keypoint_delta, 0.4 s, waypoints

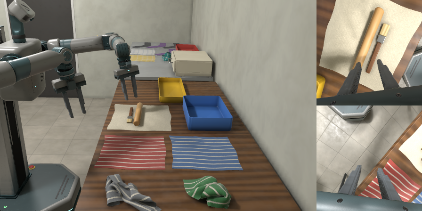R -343 530 1212, 16 99 5, 84 -16 52, 45. L -137 576 1556, 17 99 -2, -86 13 -50, 45. Base. Camera 676, 1 37 93, 100 -2 0

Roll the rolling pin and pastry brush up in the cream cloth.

R511505532505501517521494473 L480494512519499494505496513 B500500500
